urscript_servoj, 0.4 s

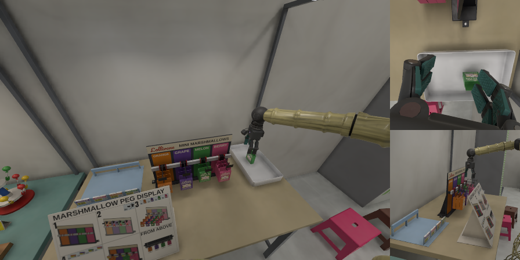R joints 114 53 58 98 -77 -76 -45, 769 -352 215, 0 1 -100, 100 -10 -1, 79. Torso joints 673. Base. Camera 139 -1 761, 84 0 -55, 0 -100 0
servoj([1.9857, 0.9297, 1.0064, 1.7085, -1.3431, -1.3183, -0.7929])
rq_move(75)
set_torso([0.673])
set_base([0.000, 0.000, 0.0000])

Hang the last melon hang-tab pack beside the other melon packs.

servoj([1.8928, 0.8982, 1.0162, 1.4908, -1.3385, -1.2919, -1.2306])
set_torso([0.671])
set_base([0.000, 0.000, 0.0001])
